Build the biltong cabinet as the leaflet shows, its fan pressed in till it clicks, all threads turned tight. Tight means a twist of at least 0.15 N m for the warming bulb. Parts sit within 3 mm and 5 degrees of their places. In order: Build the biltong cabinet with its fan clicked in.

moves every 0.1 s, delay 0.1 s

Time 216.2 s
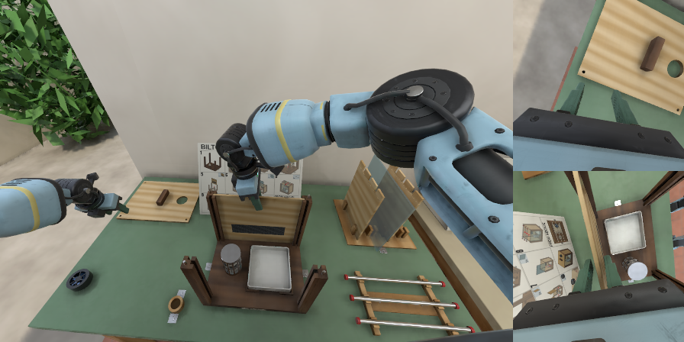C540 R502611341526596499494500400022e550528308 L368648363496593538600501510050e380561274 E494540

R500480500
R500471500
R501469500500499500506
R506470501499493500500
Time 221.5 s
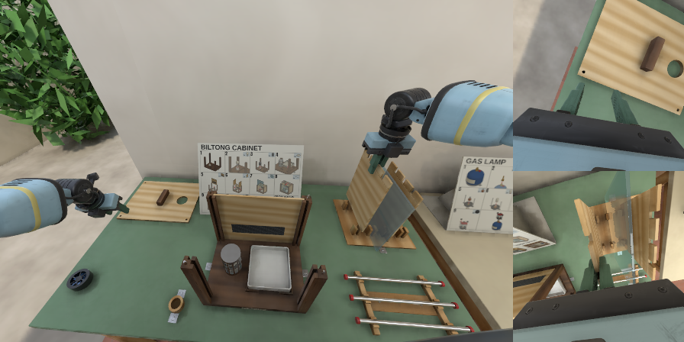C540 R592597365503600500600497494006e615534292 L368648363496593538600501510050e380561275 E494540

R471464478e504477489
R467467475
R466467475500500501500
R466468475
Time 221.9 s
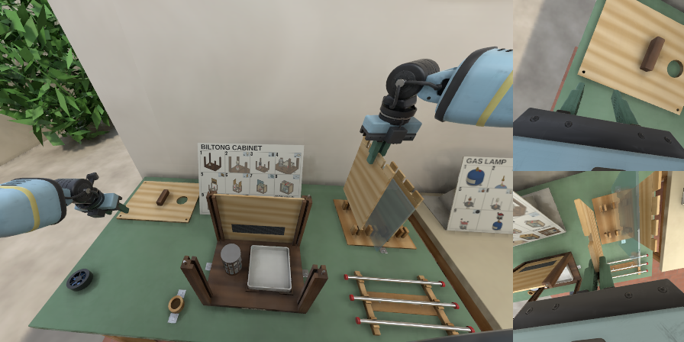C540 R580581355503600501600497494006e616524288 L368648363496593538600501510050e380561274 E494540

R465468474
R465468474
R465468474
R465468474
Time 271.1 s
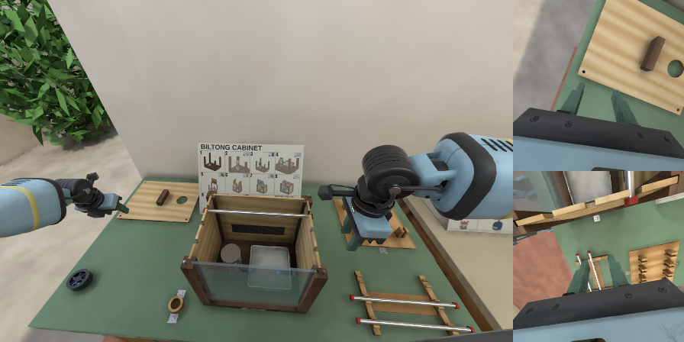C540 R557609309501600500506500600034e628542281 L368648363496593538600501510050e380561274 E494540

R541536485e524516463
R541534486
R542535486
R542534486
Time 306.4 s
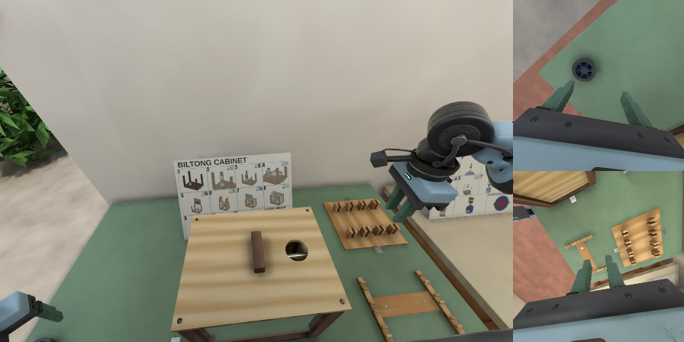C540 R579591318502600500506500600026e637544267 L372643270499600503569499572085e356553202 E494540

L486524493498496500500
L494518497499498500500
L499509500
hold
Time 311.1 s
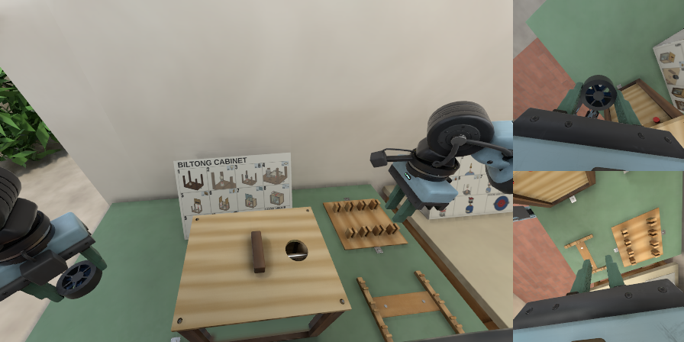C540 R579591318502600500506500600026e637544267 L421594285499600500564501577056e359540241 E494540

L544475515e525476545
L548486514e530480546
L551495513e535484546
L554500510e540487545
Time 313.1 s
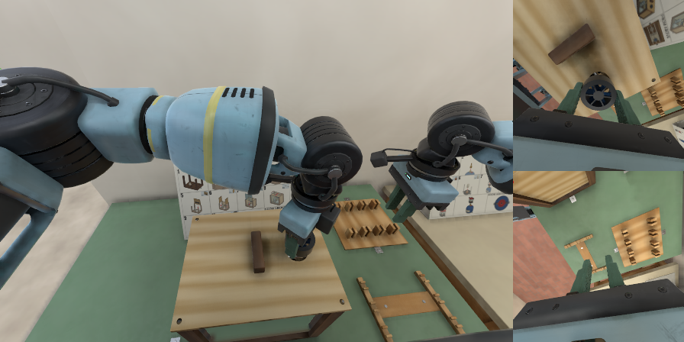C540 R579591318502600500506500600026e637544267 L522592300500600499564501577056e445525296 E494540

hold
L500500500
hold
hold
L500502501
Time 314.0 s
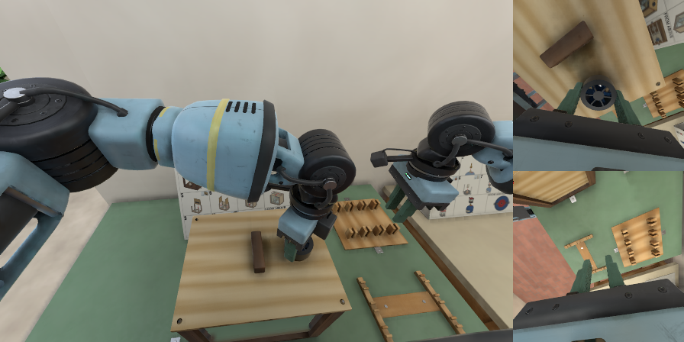C540 R579591318502600500506500600026e637544267 L522596301500600500564500577056e446527296 E494540

L500504500
L500504500
L500504500
L500503500
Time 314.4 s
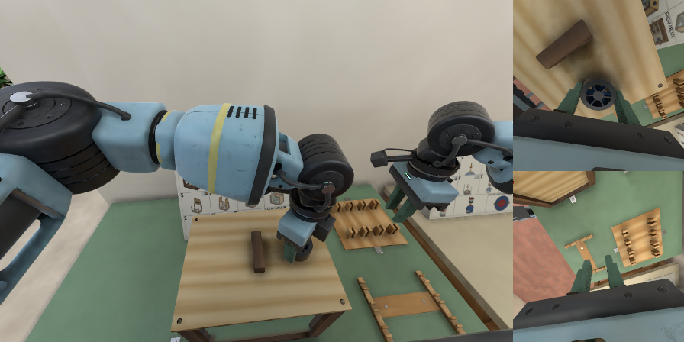C540 R579591318502600500506500600026e637544267 L522597301500600500564500577056e446528296 E494540

hold
hold
hold
L500502500
L500505500
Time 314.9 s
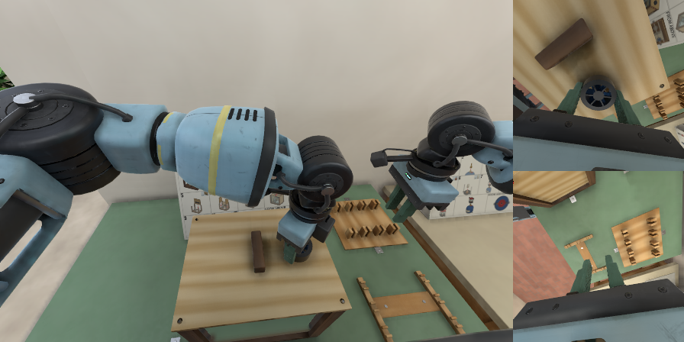C540 R579591318502600500506500600026e637544267 L522598301500600500564500577056e446529297 E494540

L500507500
L500509500
hold
hold
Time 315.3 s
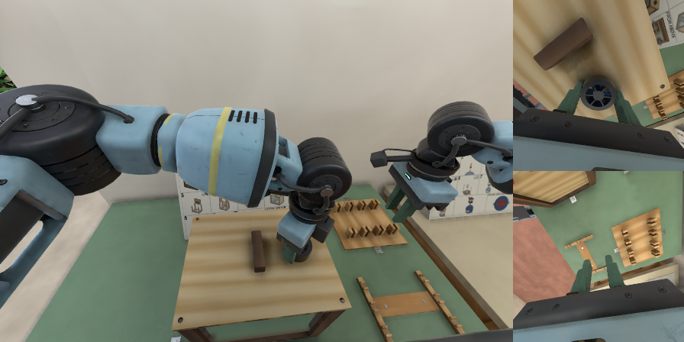C540 R579591318502600500506500600026e637544268 L522599301500600500564500577056e446529297 E494540

L500508500
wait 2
L500506500
L500503500
L500500500
L500498500
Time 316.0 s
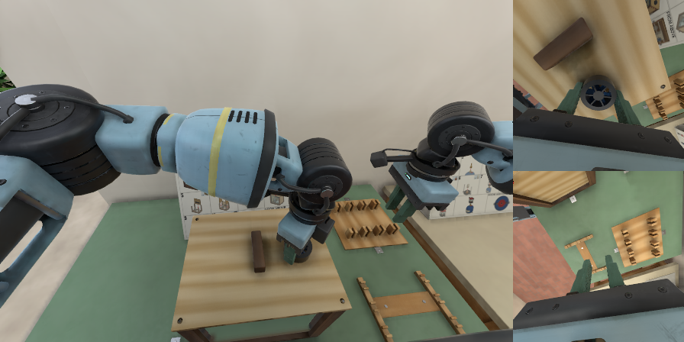C540 R579591318502600500506500600026e637544267 L522599301500600500564500577056e446529297 E494540

hold
hold
hold
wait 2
L500500500500500500522
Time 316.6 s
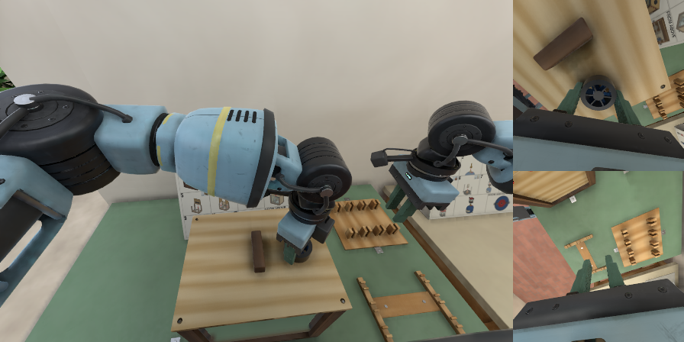C540 R579591318502600500506500600026e637543267 L522598301500600500564500577056e446529297 E494540

hold
hold
L500500500
hold
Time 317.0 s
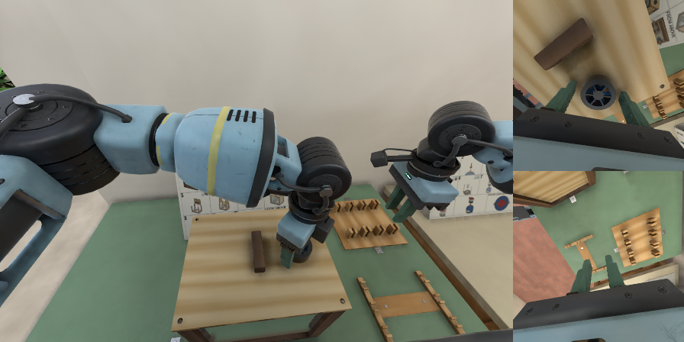C540 R579591318502600500506500600026e637543267 L522598301500600500564500577078e446529297 E494540

hold
L500493500
L500484500
L499476499
L496471498
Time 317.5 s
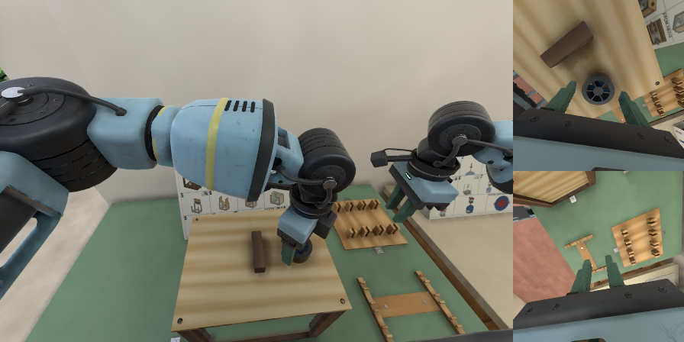C540 R579591318502600500506500600026e637543267 L522592301500600500564500577078e445526296 E494540

L485470495
L473471492
L464475489
L461480488
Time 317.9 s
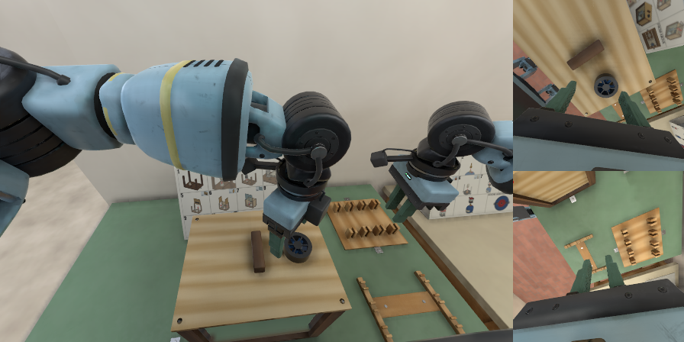C540 R579591318502600500506500600026e637544267 L514581298500600500564500577078e438520294 E494540

L466485489
L473488492
L480491494
L487494496
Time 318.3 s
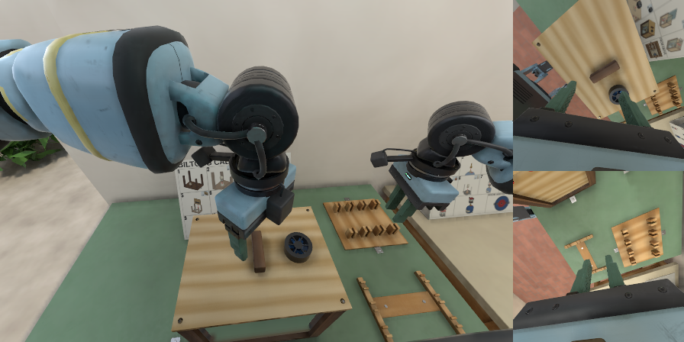C540 R579591318502600500506500600026e637544267 L500574294501600500564500577078e423516292 E494540

L493497498
L498499499
hold
hold
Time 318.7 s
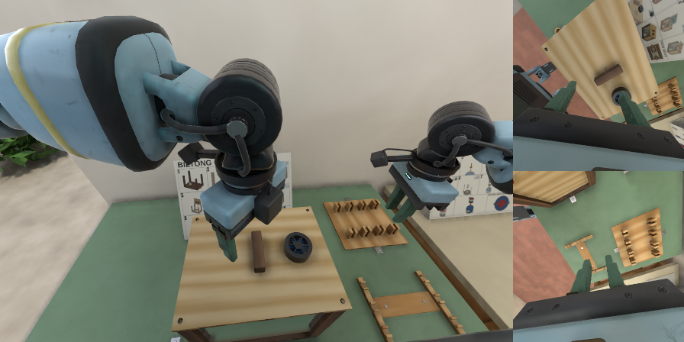C540 R579591318502600500506500600026e637544267 L497573293500600500564500577078e420515290 E494540

hold
hold
hold
hold
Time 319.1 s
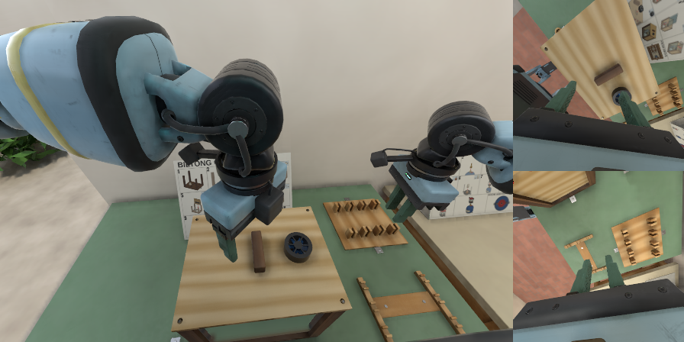C540 R579591318502600500506500600026e637544267 L497573293500600500564500577078e420515290 E494540

hold
hold
hold
hold
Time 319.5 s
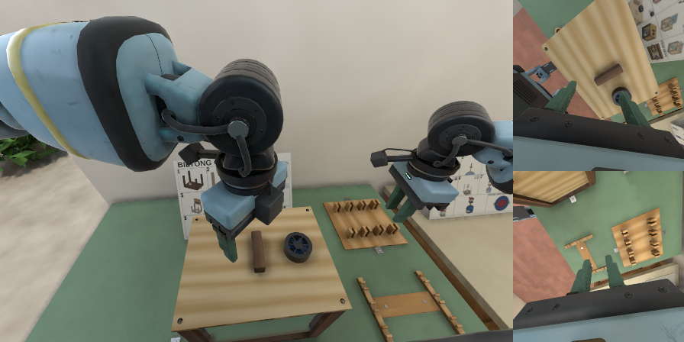C540 R579591318502600500506500600026e637544267 L497573293500600500564500577078e420515290 E494540

done
